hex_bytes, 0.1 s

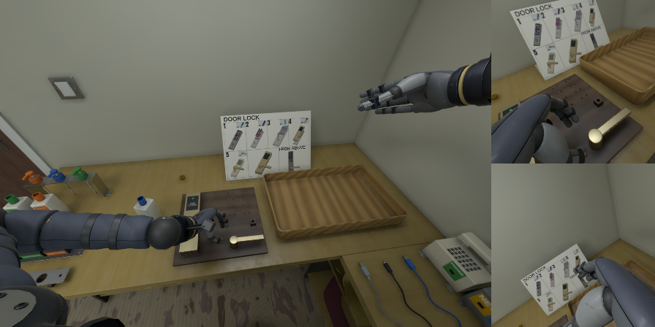R 259 174 398, -78 52 34, 50 19 85, 96, tips 15 -12 123, 21 106 124, 4 106 125, -13 107 122, -28 104 102. L -77 579 312, 43 90 -6, -13 0 -99, 38, tips 15 -20 124, 23 -73 125, 6 -73 125, -10 -40 66, -21 -39 60. Camera 1472, 0 67 75, 100 0 0

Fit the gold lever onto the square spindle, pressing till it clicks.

8008008008008008000008008008008008008008008008008008008008008008007F780E8528158307D1989800800800800800800800800800800800800800800800
